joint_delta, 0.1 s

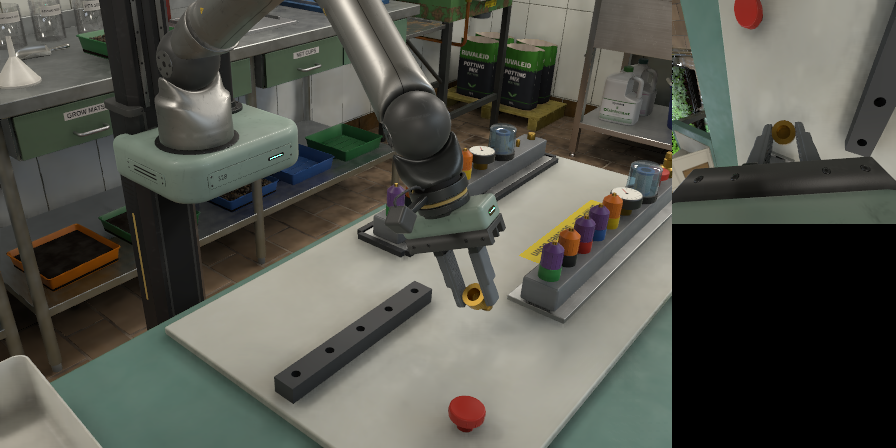R joints 1 50 -19 74 39 40 43, 749 -110 74, 40 9 -91, -90 -16 -41, 29. Torso joints 530. Camera 1079 -722 542, -59 65 -48, 74 68 0

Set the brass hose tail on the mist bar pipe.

R488485498522462485440471
